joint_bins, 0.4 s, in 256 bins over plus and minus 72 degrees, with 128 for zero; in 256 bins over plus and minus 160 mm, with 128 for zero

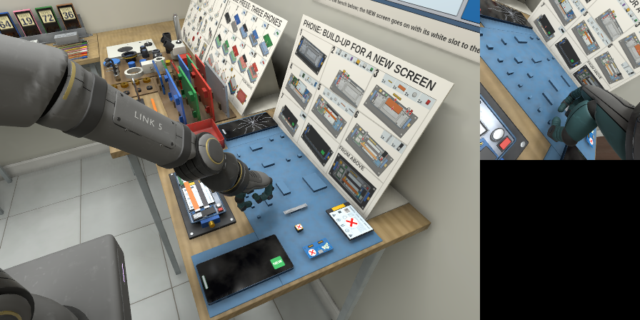R joints -38 13 -20 128 -42 6 54, 459 128 37, -1 -1 -100, 99 11 -1, 5, tips 14 27 90, 15 52 92, 5 36 63. Torso joints 477. Base. Camera 302 -228 508, 26 70 -66, 92 -38 -5

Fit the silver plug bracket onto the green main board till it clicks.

207 136 202 122 146 128 74 15 128 128 128 128 128 128 128 128 128 128 128 128 128
